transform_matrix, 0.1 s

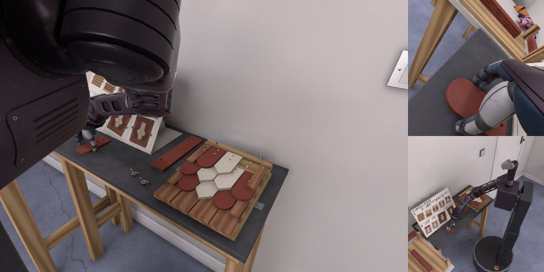R 463 221 14, 0 0 -100, 38 93 0, 61, tips 13 2 104, 20 76 105, 5 76 106, -8 34 56, -18 33 49. Base. Camera -153 -272 475, 86 11 -50, 16 -98 6
matrix: -0.926 0.378 0.003 0.463 0.378 0.926 0.000 0.221 -0.003 0.001 -1.000 0.014; gripper: 0.061; thumb: 0.013 0.002 0.104; index: 0.020 0.076 0.105; middle: 0.005 0.076 0.106; ring: -0.008 0.034 0.056; little: -0.018 0.033 0.049
base: 0.000 0.000 0.000

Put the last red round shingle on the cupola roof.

matrix: -0.926 0.378 0.004 0.464 0.378 0.926 0.000 0.222 -0.003 0.002 -1.000 0.010; thumb: 0.012 0.003 0.105
